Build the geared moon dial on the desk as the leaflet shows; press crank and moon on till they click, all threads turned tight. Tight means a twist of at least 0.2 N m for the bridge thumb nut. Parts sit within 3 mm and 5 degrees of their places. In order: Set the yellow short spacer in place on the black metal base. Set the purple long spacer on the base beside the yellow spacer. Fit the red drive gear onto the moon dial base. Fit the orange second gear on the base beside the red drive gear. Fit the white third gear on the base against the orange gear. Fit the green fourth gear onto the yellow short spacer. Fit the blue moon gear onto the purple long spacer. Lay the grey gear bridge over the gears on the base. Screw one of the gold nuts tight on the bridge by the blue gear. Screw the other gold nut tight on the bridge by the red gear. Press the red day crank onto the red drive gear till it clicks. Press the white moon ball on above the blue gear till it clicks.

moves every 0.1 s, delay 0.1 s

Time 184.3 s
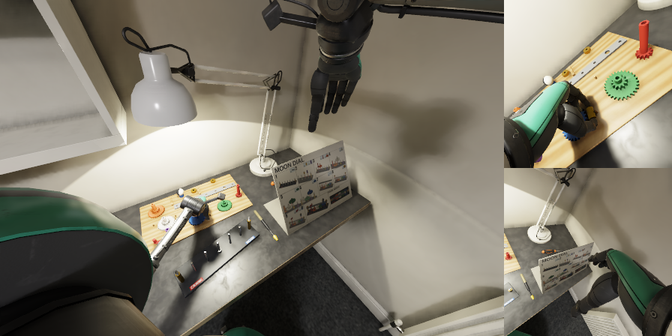C538 R537539343501600499547500588096t515488623i521606624m504606625r487607622l472604602e583505259 L444661371507600504537501407015t515474624i515430625m506457574r490460566l479461559e427606264

Lt500497500i500505500
Lt500497500i501506500
Lt500497500i501507499
Lt500497500i501508499
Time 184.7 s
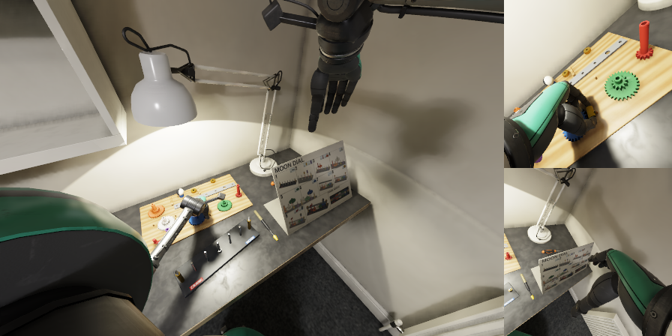C538 R537539343501600499547500588096t515488623i521606624m504606625r487607622l472604602e583505259 L444661371507600504537501407011t515470624i515432626m506457574r490460566l479461559e427606264

Lt500497500i501507499
Lt500501500i500501500
Lt500497499i500505499m500500499
Lt500492497i501510497m500500497r500500498l500499498
